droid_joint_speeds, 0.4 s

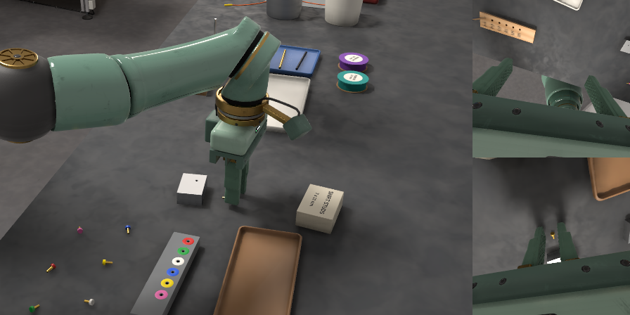R joints 97 0 -88 47 118 -106 -86, 629 -23 20, -2 -1 -100, -23 -97 2, 20. L joints 126 45 -91 95 154 -129 98, 526 241 242, 0 0 -100, 0 -100 0, 110. Torso joints 211. Camera 679 -782 563, -6 84 -54, 100 9 3

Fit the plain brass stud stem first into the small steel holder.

[-0.02, 0.01, 0.00, 0.02, -0.03, 0.03, 0.01, 0.82, 0.00, 0.00, 0.00, 0.00, 0.00, 0.00, 0.00, 0.00, 0.000]
